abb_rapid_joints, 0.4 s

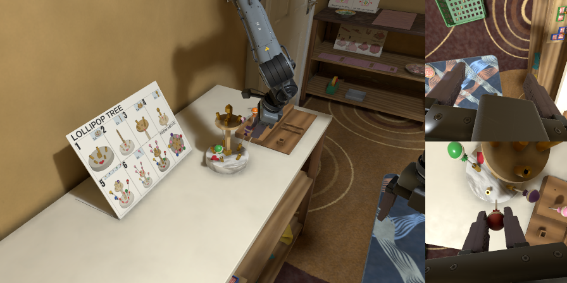R joints 55 31 -108 89 -75 -43 22, 331 -267 172, 3 -39 -92, -72 -65 25, 26. L joints 18 2 2 84 7 -102 -9, 535 285 309, 0 0 -100, 0 -100 0, 94. Torso joints 739. Base. Camera 1113 354 814, -56 -60 -57, -73 68 1
T_ROB_R: MoveAbsJ [54.5,30.9,-108.1,89.0,-74.8,-42.8,22.1], vmax, fine, tool0;
T_ROB_R: g_MoveTo 25.9;
T_ROB_L: MoveAbsJ [18.3,2.2,2.0,84.0,6.7,-102.5,-9.1], vmax, fine, tool0;
T_ROB_L: g_MoveTo 94.0;
Set_torso [738.8];
Set_base [0.0,0.0,0.0];

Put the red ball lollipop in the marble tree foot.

T_ROB_R: MoveAbsJ [53.2,27.2,-109.0,79.3,-69.9,-41.6,15.3], vmax, fine, tool0;
T_ROB_R: g_MoveTo 0.5;
T_ROB_L: MoveAbsJ [18.3,2.2,2.0,84.0,6.7,-102.5,-9.2], vmax, fine, tool0;
